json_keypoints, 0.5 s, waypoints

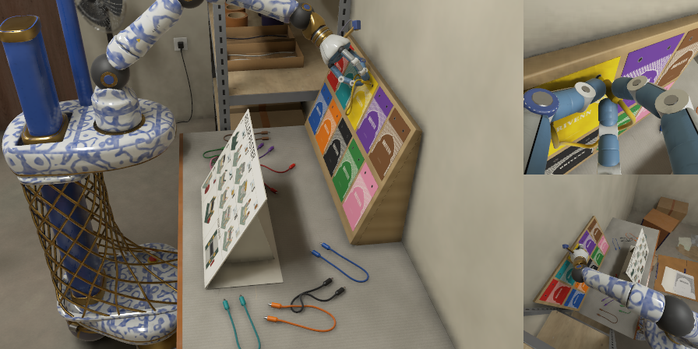R 770 -184 343, 58 -63 -52, -76 -65 -6, 8, tips 0 -14 147, 11 3 147, -11 3 147. Base. Camera 328 -1496 963, 10 81 -57, 99 -12 -1
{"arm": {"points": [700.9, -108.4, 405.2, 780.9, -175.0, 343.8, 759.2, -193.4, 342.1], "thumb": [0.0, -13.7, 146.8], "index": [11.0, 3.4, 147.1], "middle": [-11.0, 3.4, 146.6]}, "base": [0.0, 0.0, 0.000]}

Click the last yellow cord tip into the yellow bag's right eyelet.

{"arm": {"points": [706.3, -110.3, 400.8, 783.2, -179.6, 339.3, 767.9, -192.5, 338.1], "thumb": [0.0, -13.6, 146.8], "index": [-1.1, 2.5, 142.0], "middle": [0.2, 2.7, 141.9]}, "base": [0.0, -0.1, 0.000]}
